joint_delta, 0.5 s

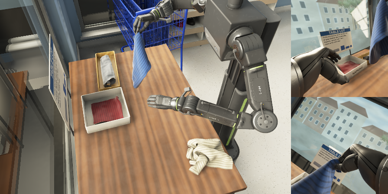R joints 45 59 -43 143 18 -60 69, 485 -118 1231, 59 36 -72, 73 14 67, 0, tips 11 32 105, 16 41 105, 4 39 106, -11 38 102, -23 40 92. L joints -8 52 -12 123 60 -24 20, 453 174 1024, 25 -63 -74, -89 15 -43, 57, tips 12 -5 105, 18 -74 105, 3 -74 105, -11 -75 103, -22 -74 92. Torso joints 841. Base. Camera 633 936 1906, -11 -67 -74, -98 20 -3

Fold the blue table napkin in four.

R500500500500500501500500t504520492i500487495m500494497r500500500l500500500 L585369433429485440571501t500501500i500499500m500499500r500499500l500497499 B500500500
